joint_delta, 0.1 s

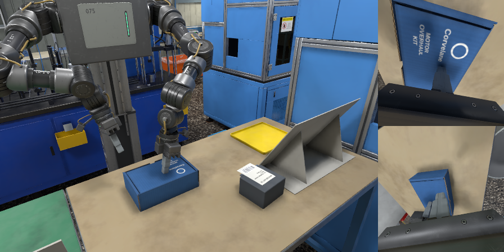R joints 69 26 -100 113 -61 -41 70, 450 -93 168, 30 23 -93, -94 -8 -32, 0. L joints 67 7 -100 61 -57 -8 56, 547 41 88, 3 -20 -98, 100 8 1, 0. Torso joints 927. Base. Camera 1286 -210 633, -81 39 -43, 45 89 -4

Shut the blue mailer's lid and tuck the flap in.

R500500500498501501498501 L510507509521487497512500 B500500500
